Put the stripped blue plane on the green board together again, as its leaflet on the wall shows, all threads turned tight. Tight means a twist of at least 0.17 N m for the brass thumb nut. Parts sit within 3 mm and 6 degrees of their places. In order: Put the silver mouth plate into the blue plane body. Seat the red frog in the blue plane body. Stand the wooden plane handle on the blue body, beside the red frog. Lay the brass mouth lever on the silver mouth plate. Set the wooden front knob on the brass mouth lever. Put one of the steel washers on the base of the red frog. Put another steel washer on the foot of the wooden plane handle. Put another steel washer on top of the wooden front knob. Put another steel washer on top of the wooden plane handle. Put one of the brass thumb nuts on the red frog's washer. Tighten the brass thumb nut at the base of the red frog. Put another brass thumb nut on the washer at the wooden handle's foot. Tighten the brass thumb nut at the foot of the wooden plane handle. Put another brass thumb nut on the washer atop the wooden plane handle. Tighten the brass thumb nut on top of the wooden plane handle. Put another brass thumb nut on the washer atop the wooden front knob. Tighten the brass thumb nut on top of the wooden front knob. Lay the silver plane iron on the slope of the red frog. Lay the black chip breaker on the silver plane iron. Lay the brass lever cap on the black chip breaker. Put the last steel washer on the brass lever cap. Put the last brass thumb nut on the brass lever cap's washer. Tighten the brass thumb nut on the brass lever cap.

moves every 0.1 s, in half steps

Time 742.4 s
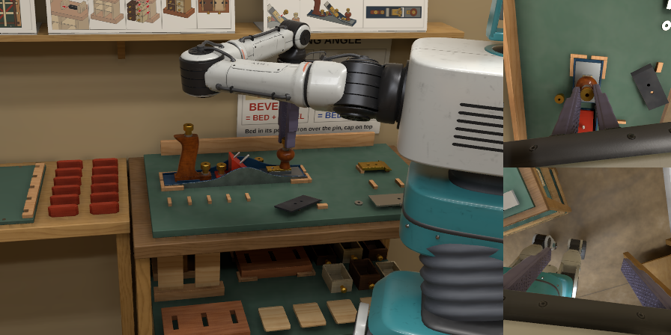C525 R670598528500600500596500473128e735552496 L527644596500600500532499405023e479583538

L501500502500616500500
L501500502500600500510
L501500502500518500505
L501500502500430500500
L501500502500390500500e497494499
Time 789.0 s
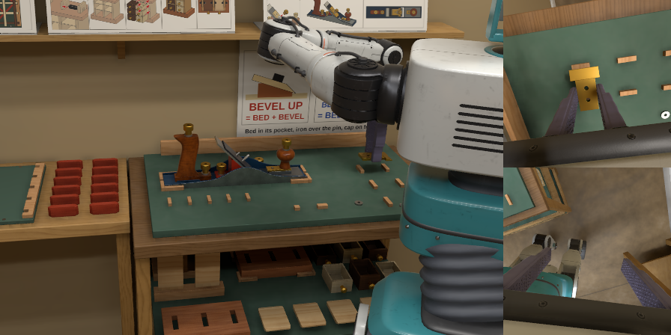C525 R670598528500600500596500473128e734552495 L583656608499600500520501402034e517575575

L439484431497500527500e482472489
L428482424494500529500
L422482425494500529500
L416480431494500529500
L410480436495500531500
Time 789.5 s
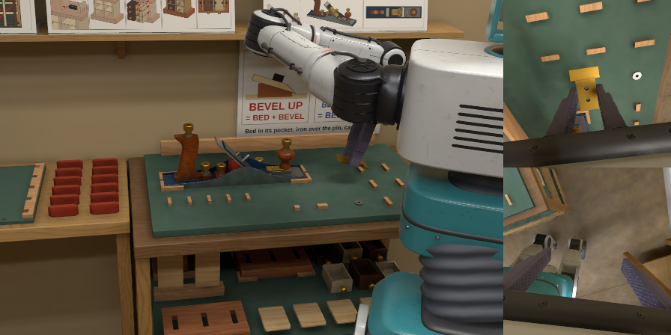C525 R670598528500600500596500473128e734552495 L563651589474597498519503402034e510570571

L405480444493500532500
L401480453492500530500e472490479
L397478465492500530500
L394478476492500530500
L392482493492498530500
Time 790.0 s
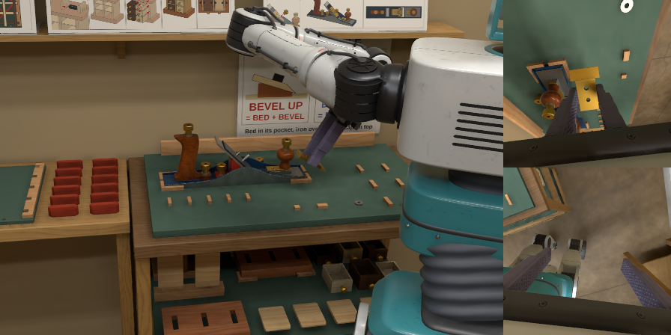C525 R670598528500600500596500473128e735552495 L536646578449585492518502402034e500569564

L392484509492498530500
L398490527493500527500
L406498541494500522500e484504484
L421506548496500516500e493498492
L440510548
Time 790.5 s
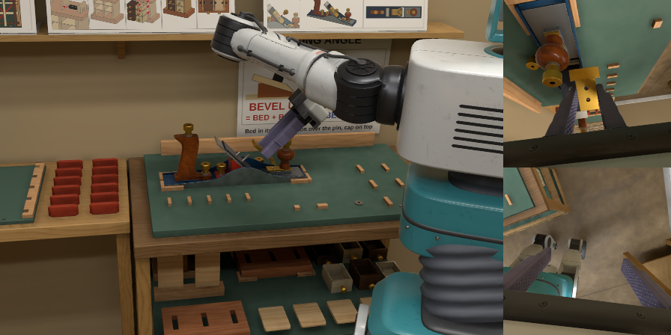C525 R670598528500600500596500473128e734552495 L510644585432572486520500402034e494571559

L460510539499502505500
L473508529
L487506517
hold
hold
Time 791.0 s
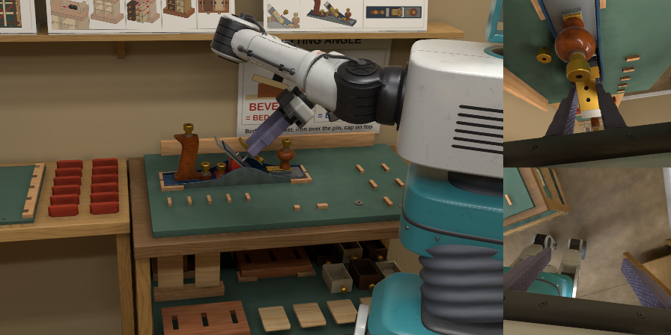C525 R670598528500600500596500473128e734552495 L503646592430570486519500402034e494571559

hold
hold
L497500499500498500500
L495504496
L495504496
L495504499
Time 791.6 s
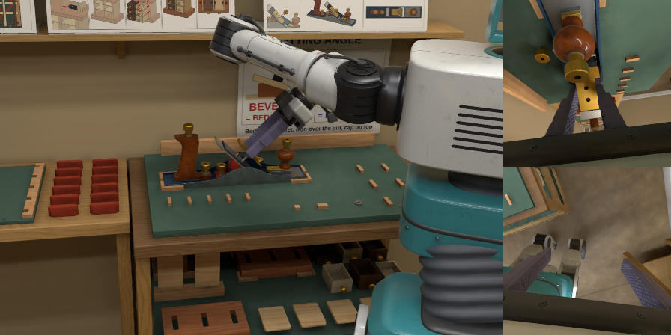C525 R670598528500600500596500473128e734552495 L502647591430571486519500402034e494572558

L496504500
L496504500
L495504499
L496504498
hold
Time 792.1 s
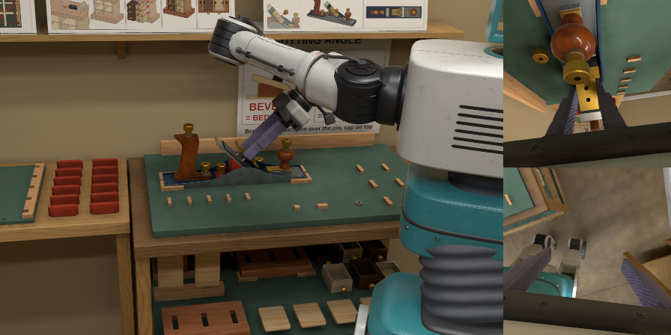C525 R670598528500600500596500473128e734552495 L501649591431571486520500402034e493572558

L500500500
hold
hold
L495504499
L490510499
L487510498
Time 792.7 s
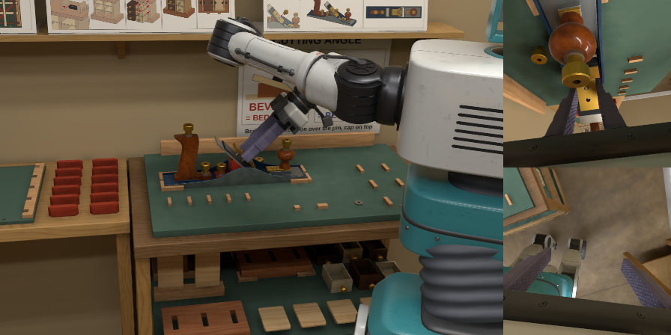C525 R670598528500600500596500473128e734552495 L500650591431571486519500402034e493573557

L489508497
L494506497
L495504499
L497502499
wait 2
L498502501500500500510
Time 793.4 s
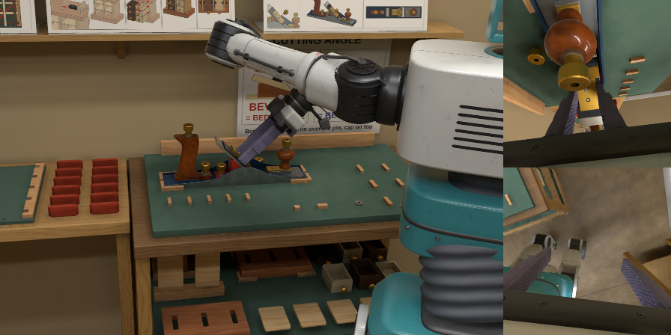C525 R670598528500600500596500473128e734552495 L498651590431571486519500402034e492573556

L498502501500500500506
hold
hold
hold
hold
L505494501
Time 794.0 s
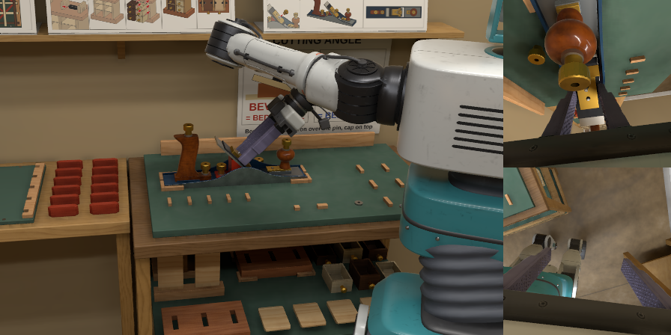C525 R670598528500600500596500473128e734552495 L498651590430571486519500402040e492573556

L520480502
L542466497500500493497
L563456485503500482500
L578456471507500473500
L584460461508500470500e487482482
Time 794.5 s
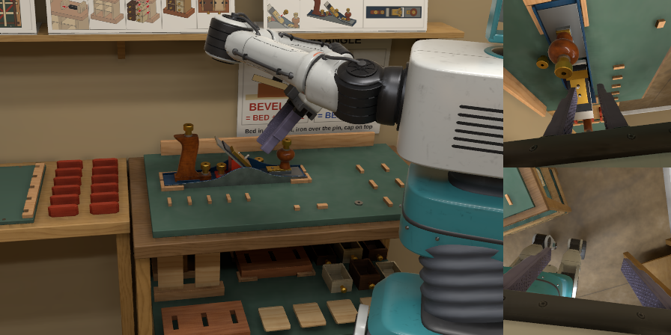C525 R670598528500600500596500473128e734552495 L514641586442581490519501402037e491571555

L588466456507498468500e488482484
L590472452504498467500
L593482453503498466500
L597492456505498465500
L598504457505498465500
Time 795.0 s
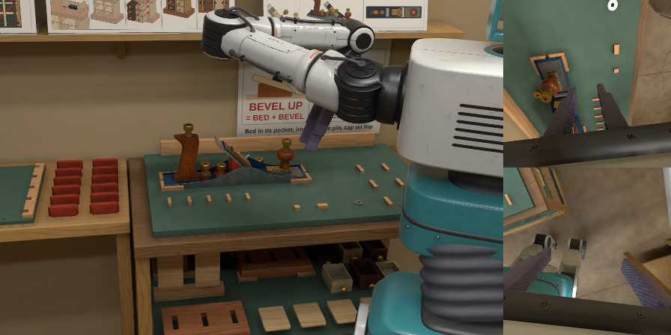C525 R670598528500600500596500473128e735552495 L539636574470595495520502402037e489568552

L599520459505500465500
L595538464504500467500e504502507
L589556470504498470500e513506515
L576562475502498476500
L559560478501500481500
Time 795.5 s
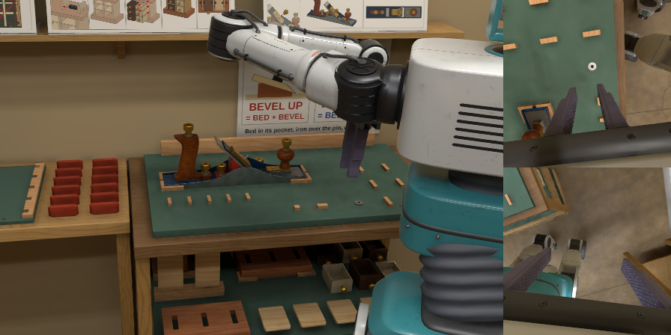C525 R670598528500600500596500473128e735552495 L562648565494600499521500402037e492570556

L545550481501500486500
L532538488
L519524493500500496500
L507512496
L502504499501500497500
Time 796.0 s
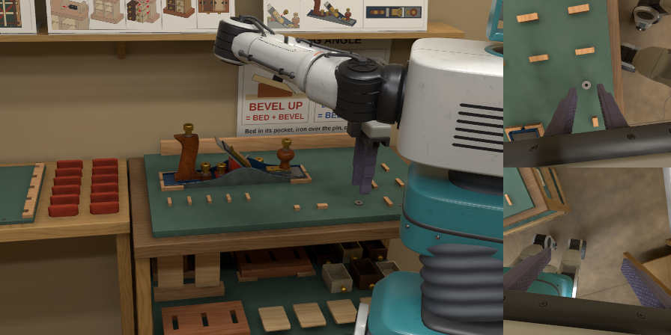C525 R670598528500600500596500473128e735552495 L568656563500600500521500402037e495573560

hold
hold
L500510500500500500492
L501522502
L501532502
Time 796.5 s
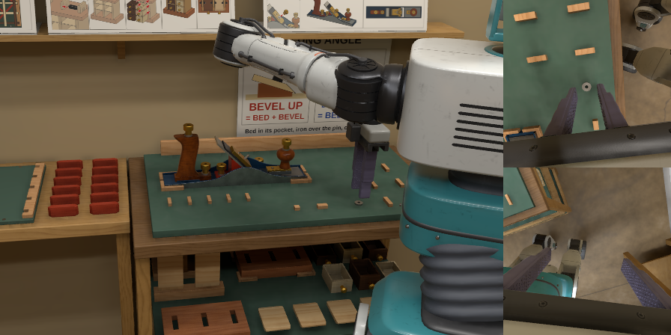C525 R670598528500600500596500473128e735552495 L568659563500600500521500402037e495574560

L501534502
L498528501
L500522500
L501516502
L500510500e504500502
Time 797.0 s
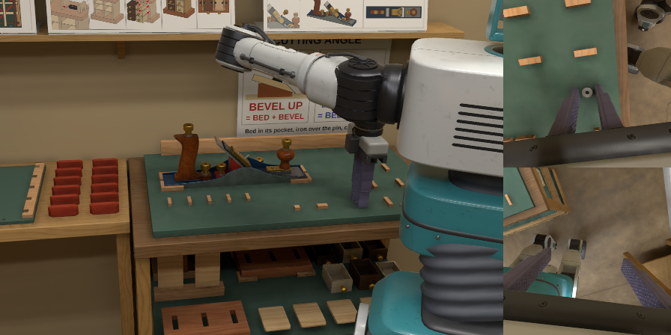C525 R670598528500600500596500473128e735552495 L568666564500600500521500402029e496577561

L500506500e504496502
hold
hold
L500504500500500500471
hold
hold
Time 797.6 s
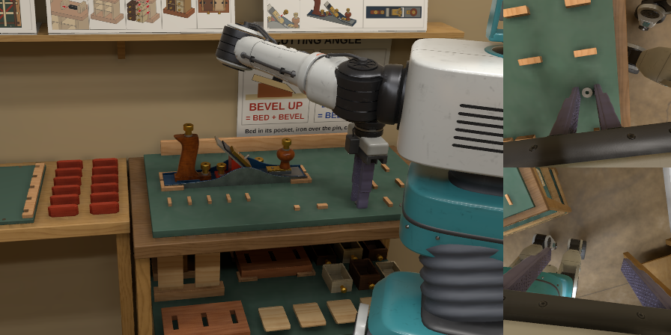C525 R670598528500600500596500473128e734552495 L568666564500600500521500402018e497576561

hold
L500502500
L499492498
L499480498
L500468500
L500468500
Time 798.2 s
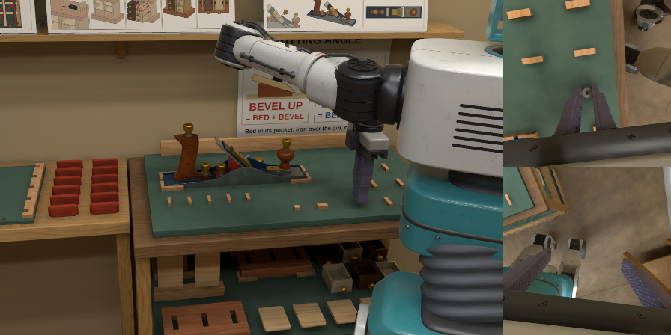C525 R670598528500600500596500473128e734552495 L568662563500600500521500402018e496575560

L500480500
hold
hold
hold
L490492503499500503500
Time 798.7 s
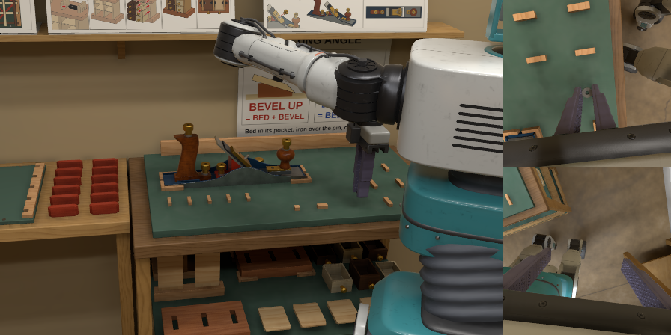C525 R670598528500600500596500473128e734552495 L568659563500600500520500402018e495574560

L477484509498500508500
L449478520494500517500
L420476530491500528500
L406474534491500533500e492484491
L403472536494502534500e492484491
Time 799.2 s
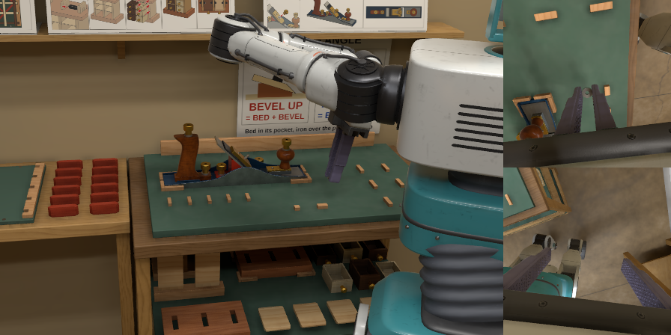C525 R670598528500600500596500473128e734552495 L549652570479598494521498402018e493571557

L401470537494502534500e492488491
L400470535494500534500
L401470537495500535500
L402472538494502538500
L405478543494502538500
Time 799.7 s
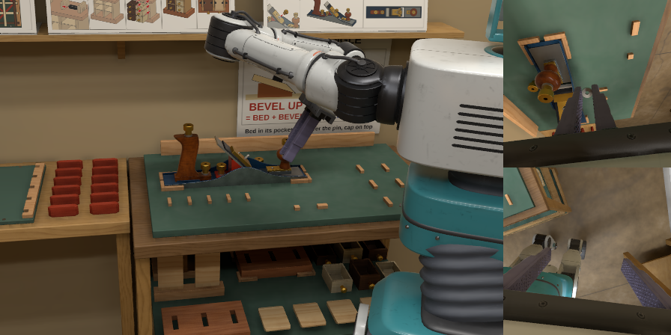C525 R670598528500600500596500473128e734552495 L522644580450585488520498402018e491570555

L409488546495502535500e511496512
L425504546497502532500e514500517
L442516543499504526500e519504521
L462522534498504517500e518504519
L478520526501502509500
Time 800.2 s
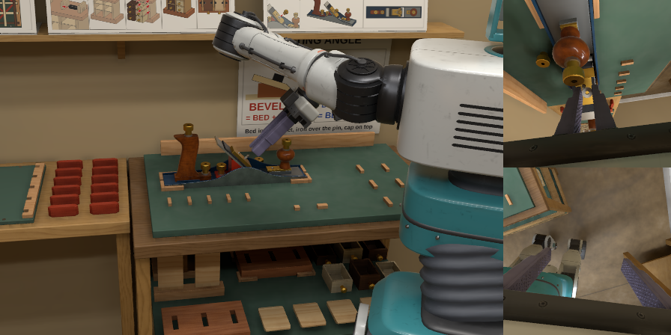C525 R670598528500600500596500473128e734552495 L506647591432571486519499402018e495570559

L489514513
hold
L500500500501500502500
hold
L500500500500500500500
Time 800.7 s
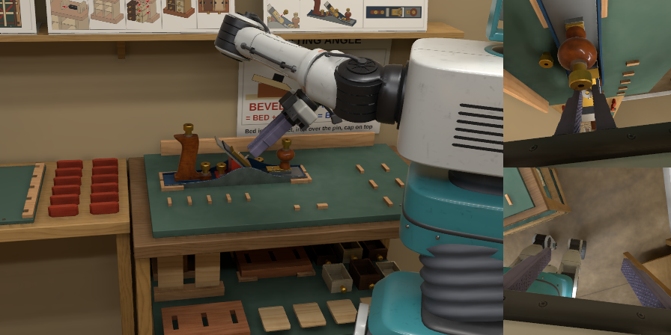C525 R670598528500600500596500473128e735552495 L505648592430570486519500402018e496571561

hold
L497502499
L496506498
L494506497
L495506499
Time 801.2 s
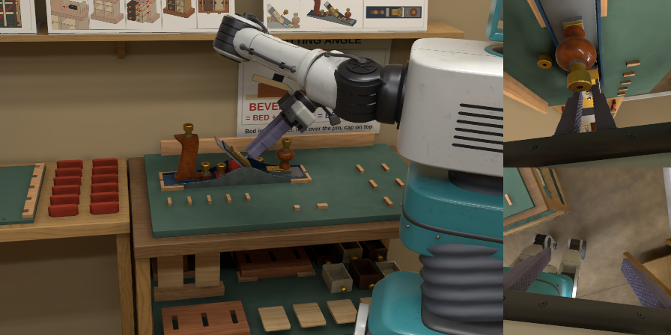C525 R670598528500600500596500473128e735552495 L504649592431571487519500402018e496571560

L495506499
L495504499
L495506499
L495508499
L493508500
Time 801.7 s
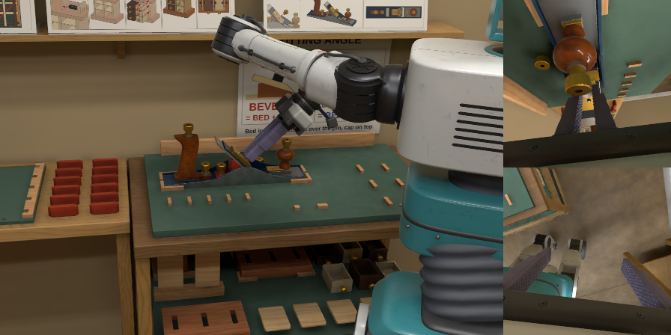C525 R670598528500600500596500473128e735552495 L503651591431571486519500402018e495572559

L493506500
L495506499
L495506499
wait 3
L497502499500500500510
L497502499500500500507
hold
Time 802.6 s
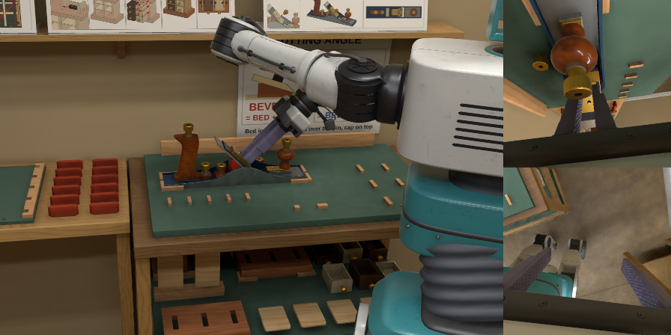C525 R670598528500600500596500473128e735552495 L501652591431571486519500402018e494573559

hold
hold
hold
L505494501
L518482503
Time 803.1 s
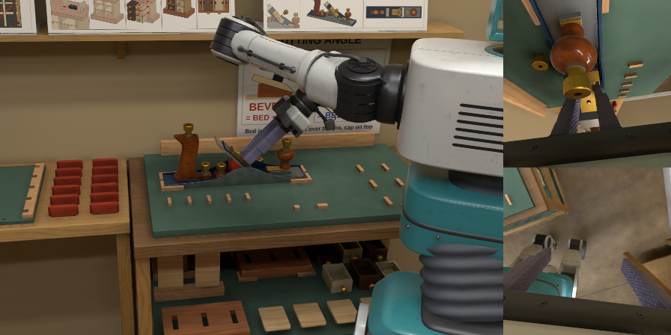C525 R670598528500600500596500473128e735552495 L502652591431571486519500402025e494572559

L528474509512492493500
L529476513533474481500
L522482517545462474500
L512488521547458470500
L508494521545454469500
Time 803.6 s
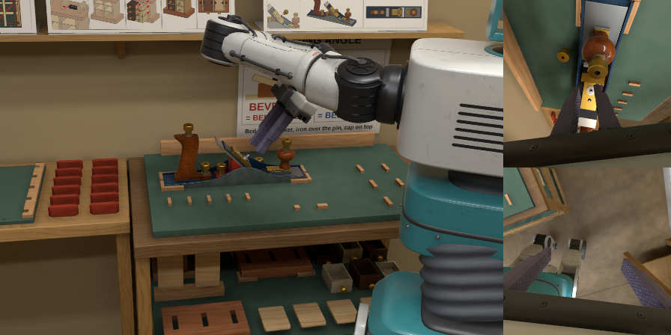C525 R670598528500600500596500473128e735552495 L508646595447585495545523414025e488572551

L505498520540452470500
L502502520537452467500
L503504517535452464500
L503508517532450463517
L505514520529450462500
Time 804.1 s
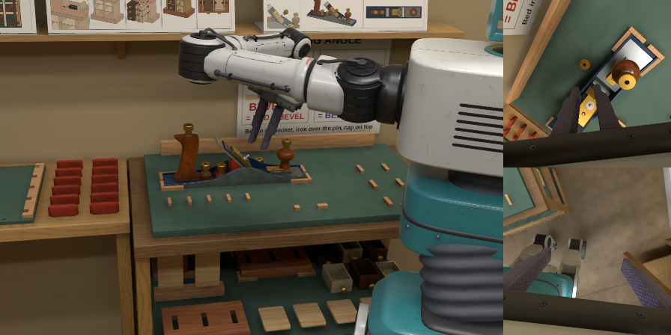C525 R670598528500600500596500473128e735552495 L509647600476597509586525455025e478577536

L504518523523452464500
L504522523518458467500
L505522525513468474500
L504522523509476479500
L503518517506484487500
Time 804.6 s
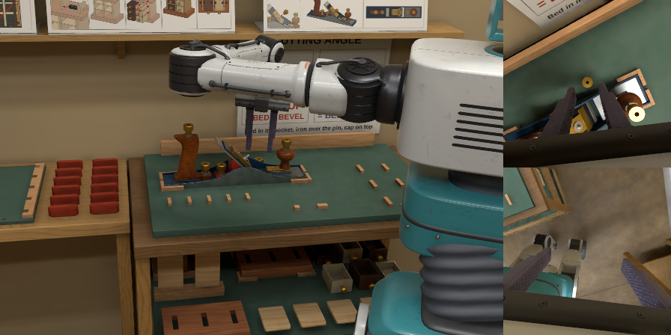C525 R670598528500600500596500473128e735552495 L510652607499598520600502492042e475580528

L501508506
hold
hold
L500500500
L500502500500500500492
L501512502
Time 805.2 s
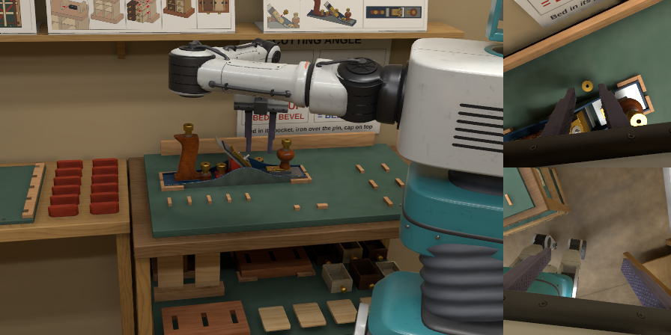C525 R670598528500600500596500473128e735552495 L510653608501598521600501495042e475580527

L501522506
L501530509
L500534507
L500528504
L500520504
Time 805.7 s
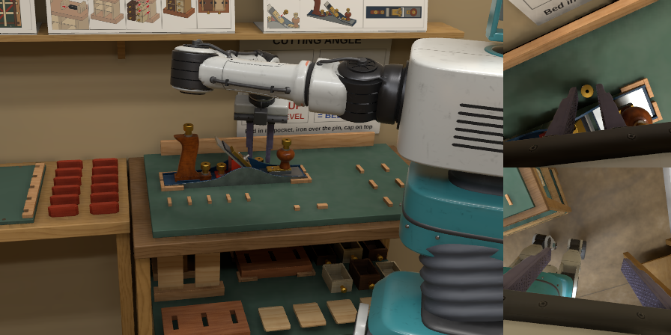C525 R670598528500600500596500473128e735552495 L510661609501598521600501495034e476580530

L500514504
L501508502
L500504500
hold
hold
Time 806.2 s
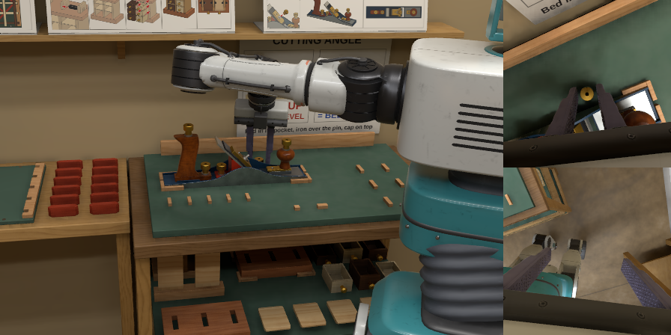C525 R670598528500600500596500473128e735552495 L511663610501598521600501495034e476580531

L500500500500500500466
hold
hold
hold
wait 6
L500498500
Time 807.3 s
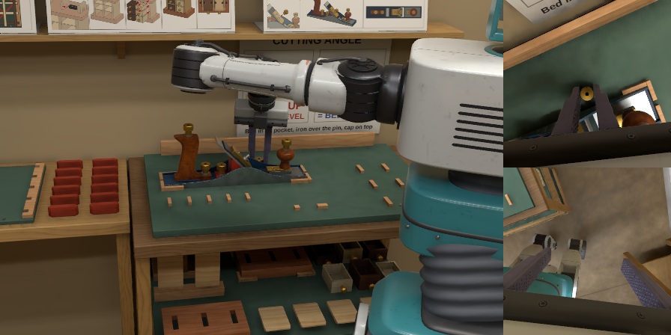C525 R670598528500600500596500473128e735552495 L511663610500598521600501495023e476580531

L500490500
L500480500
L500470500
L500468500
L500480500
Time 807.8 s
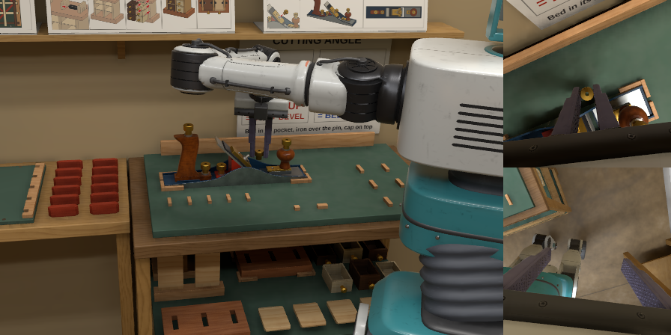C525 R670598528500600500596500473128e735552495 L511657610501598521600501495023e476580530

hold
hold
L498486497500502507500
L496474493497506515500
L496468489494510526500
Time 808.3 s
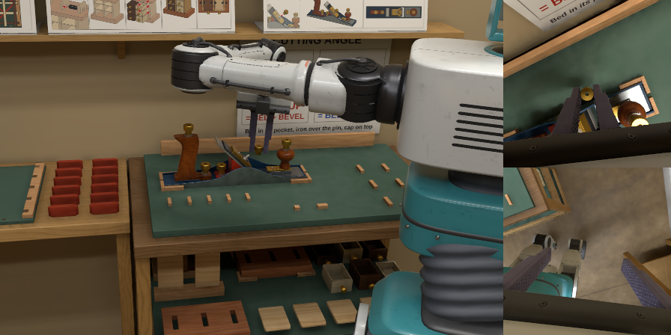C525 R670598528500600500596500473128e735552495 L510653609493598520599509492023e476579531

L494466485491512533500
L493470481491512536500
L492478479489512537500
L492486479488512535500
L492490479488510535500
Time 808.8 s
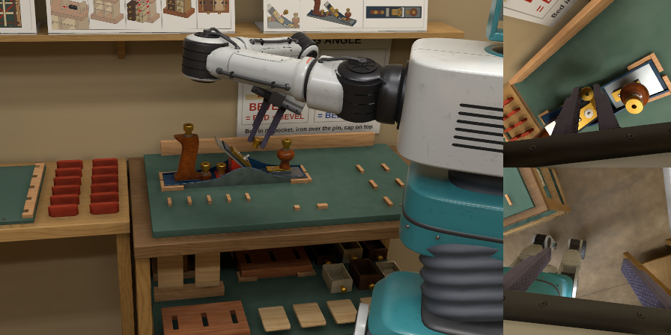C525 R670598528500600500596500473128e735552495 L508647603463592513589539478023e480576540

L493494476486510536500
L496498472485510534500
L495500471487510529500
L496502470489508525500
L500504468490504519500e514494520
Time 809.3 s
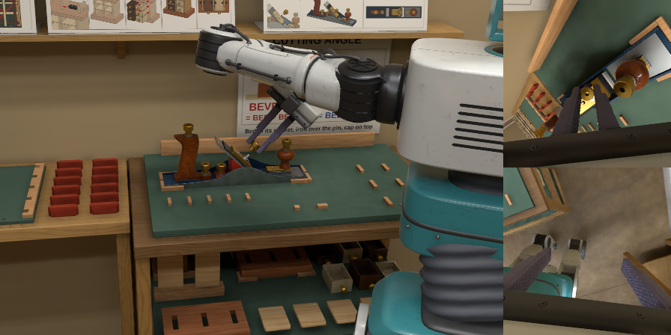C525 R670598528500600500596500473128e735552495 L507646596439579507573559465023e486576550

L502504471494504513500
L500500484497502506500
hold
hold
hold
hold
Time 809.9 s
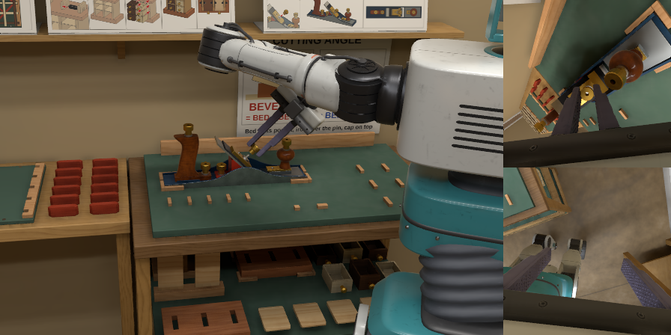C525 R670598528500600500596500473128e734552495 L507647593436576506570562463023e488575551

L497502499
L495504499
L495506499
L497504499
L496504500
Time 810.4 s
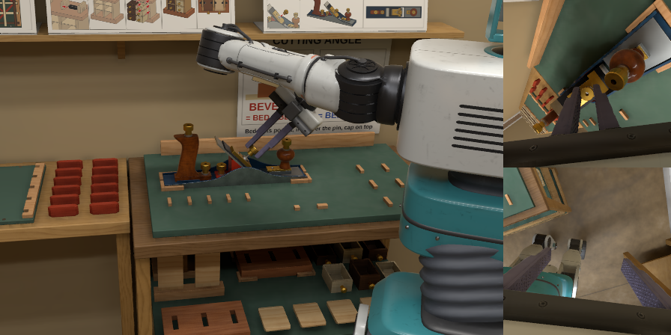C525 R670598528500600500596500473128e734552495 L506648592436576506570561463023e487575551

L495504499
L495504499
L495506499
L495506499
L496504500
